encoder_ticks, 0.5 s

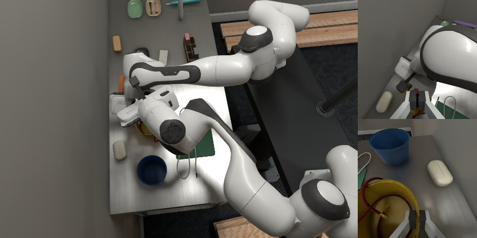R joints -118 -68 108 94 119 85 71, 762 -98 65, 21 75 -63, 96 -28 -1, 4. L joints -24 60 80 88 -42 33 -203, 711 -81 278, 25 -74 -63, -95 -32 0, 3. Camera 674 347 1087, -8 -37 -93, -97 25 -1
710,1270,3275,3114,3402,3018,2860,4,1771,2735,2957,3050,1570,2423,-259,3

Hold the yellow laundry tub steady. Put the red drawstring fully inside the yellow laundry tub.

713,1269,3274,3116,3405,3013,2855,0,1771,2735,2957,3049,1570,2424,-259,0
